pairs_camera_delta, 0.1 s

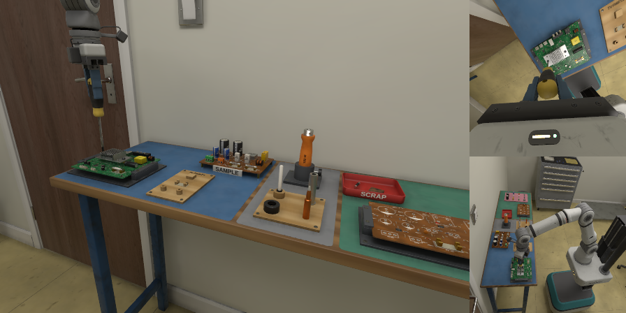R -373 -169 712, -2 94 35, 69 26 -68, 33. Base. Camera 294, 2 -94 -33

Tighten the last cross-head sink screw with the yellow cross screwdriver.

position x=-1 y=+4 z=+2 rotation rx=+0.5 ry=-22.6 rz=-8.0 grip=-9 | base forward=+0 left=+0 turn_left=+0.0
